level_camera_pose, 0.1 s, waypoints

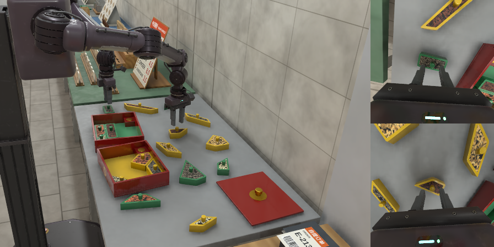R -7 723 1477, 0 100 0, -74 0 -68, 36. L -347 721 1685, 0 100 0, 51 0 -86, 35. Base. Camera 795, 2 44 90, 100 -4 0
R498681619500600500426500432036 L413680671500600500551500414035 B500500500

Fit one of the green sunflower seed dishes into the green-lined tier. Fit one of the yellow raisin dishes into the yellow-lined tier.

R498688619501600500426500432036 L413688671500600501551501414035 B501500500
